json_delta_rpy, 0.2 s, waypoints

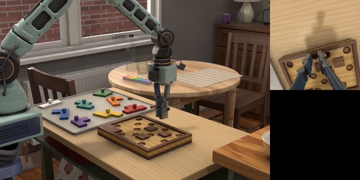R 533 -198 78, 0 0 -100, 0 -100 0, 19. Base. Camera -434 -1195 578, 62 73 -29, 76 -65 -1

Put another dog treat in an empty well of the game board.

{"arm": {"position": {"x": -21.2, "y": -40.1, "z": -10.0}, "rotation": {"roll": -0.4, "pitch": 0.3, "yaw": 0.0}, "grip": 0.10}, "base": {"forward": -0.4, "left": -0.4, "turn_left": 0.0}}
